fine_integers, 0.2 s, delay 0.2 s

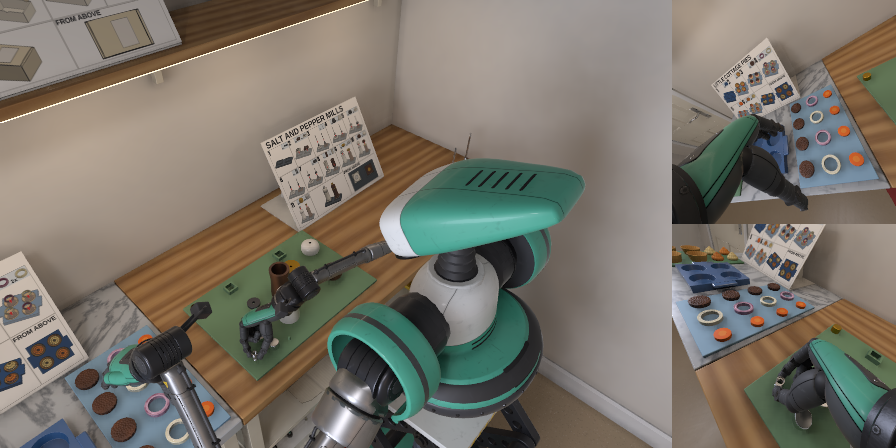R 389 230 29, -22 38 -90, 87 50 0, 3, tips 15 32 124, 16 57 125, 7 44 70, -10 40 62, -21 39 56. L 342 480 239, 0 0 -100, -96 -26 0, 96, tips 15 12 123, 21 -106 124, 4 -106 125, -13 -107 122, -28 -104 102. Base. Camera -231 600 1037, 52 -55 -65, -73 -69 0
38866,23022,2909,-13729,-23624,-3116,348,1512,3169,12408,1592,5682,12548,670,4353,6976,-973,4026,6226,-2092,3923,5628,34216,48016,23878,24968,-19036,49,9600,1507,1199,12309,2110,-10567,12423,398,-10621,12529,-1253,-10690,12154,-2813,-10438,10221,0,0,0

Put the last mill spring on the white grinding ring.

38901,23029,5736,-13722,-23626,-3121,0,1566,3479,12332,1701,5359,12414,666,4339,6962,-983,4039,6198,-2091,4022,5520,34214,47995,23891,24970,-19037,48,9600,1503,1199,12309,2112,-10566,12424,395,-10620,12530,-1256,-10691,12154,-2815,-10437,10222,-3,-4,-1
